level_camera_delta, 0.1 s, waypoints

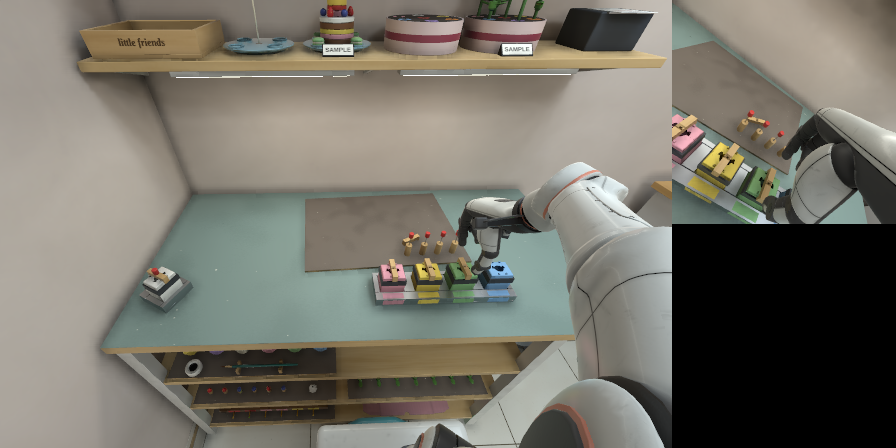R 317 490 455, 2 100 1, -2 -1 100, 42, tips 21 23 177, 21 111 178, 9 61 105, -14 57 93, -31 56 83. Base. Camera 621, 0 66 75, 100 0 0

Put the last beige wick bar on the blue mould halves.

R491472522499515497501t500499500i500501500m500501499r500501499l501499501 B500500500
